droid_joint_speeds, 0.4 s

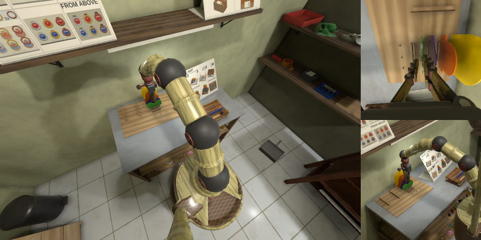R joints -2 34 24 67 0 55 95, 736 21 116, 0 -1 -100, 100 -5 0, 13. Torso joints 196. Base. Camera 42 159 873, 46 -26 -85, -49 -87 0

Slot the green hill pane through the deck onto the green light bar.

[-0.01, 0.05, 0.00, -0.03, 0.01, -0.02, 0.02, 0.90, 0.000, 0.000, 0.000, 0.000]
